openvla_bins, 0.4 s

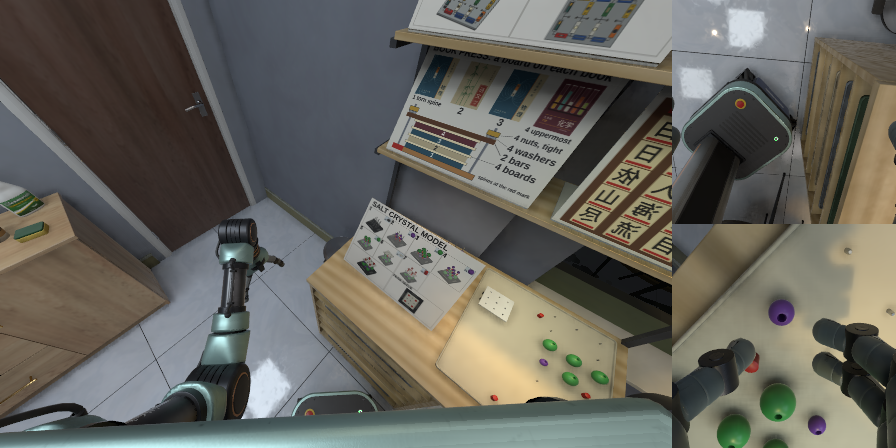R 710 504 587, -5 59 81, -99 8 -12, 35, tips 0 -27 146, 12 25 147, -12 25 147. L -232 176 713, 0 66 75, 65 -57 50, 126, tips 0 75 145, 12 -74 147, -12 -74 147. Base. Camera 1619, 0 -66 -75

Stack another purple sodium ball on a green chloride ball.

130 137 131 128 128 128 71 128 128 128 128 128 128 128 128 128 128 128 128 128 128 128 255 128 128 128 128 128 128 128 128 128 128 128 128
